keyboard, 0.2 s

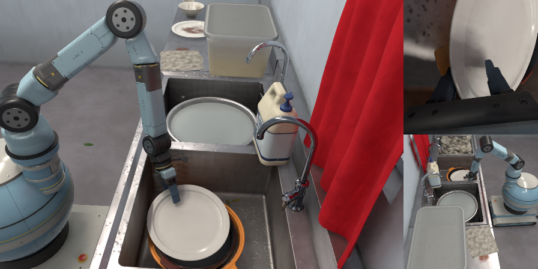R -84 989 846, 27 87 -42, 47 -50 -73, 52. Camera 1107, 2 62 78, 100 -3 0

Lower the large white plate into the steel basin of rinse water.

> d1 f2 s1 x4
